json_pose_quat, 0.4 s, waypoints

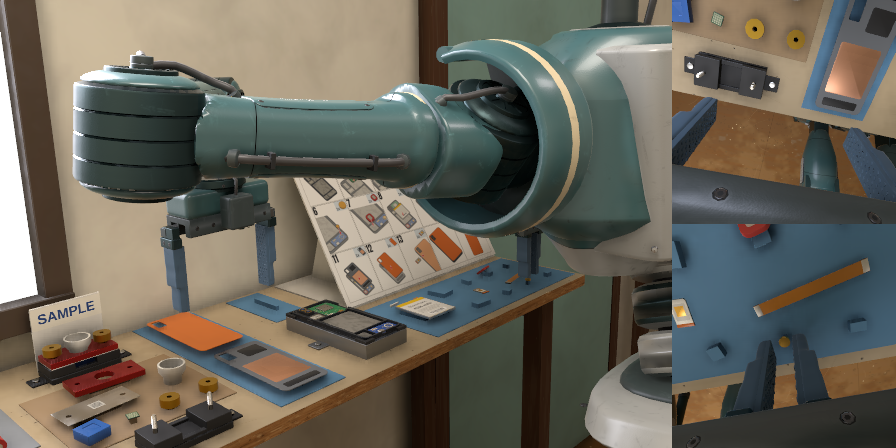R 315 -301 30, 0 0 -100, 1 -100 0, 16. L 335 322 154, 0 0 -100, 0 -100 0, 110. Base. Camera -340 779 415, 71 -67 -23, -69 -72 -4
{"right": {"position": [0.315, -0.301, 0.030], "rotation": [0.001, 1.000, 0.006, -0.001], "gripper": 0.016}, "left": {"position": [0.335, 0.322, 0.154], "rotation": [0.000, 1.000, 0.001, 0.002], "gripper": 0.110}, "base": [0.000, 0.000, 0.000]}

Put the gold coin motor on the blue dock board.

{"right": {"position": [0.315, -0.302, 0.020], "rotation": [0.001, 1.000, 0.006, 0.000]}}
